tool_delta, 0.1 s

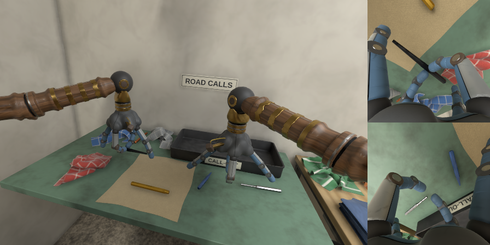R 186 412 549, 0 100 0, 20 0 98, 23, tips 0 -22 163, 144 0 160, 0 21 163, -146 0 158. L -221 402 679, 0 100 0, -29 0 -96, 8, tips 0 13 163, 117 0 177, 0 -14 162, -116 0 177. Base. Camera 485, 2 36 93, 100 -6 0

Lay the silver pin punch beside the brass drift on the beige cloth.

R469510502500500500501t500500499i503500497m500500500r500500500 L525515502499500499492t500497498i500500500m500504497r499500499 B500500500
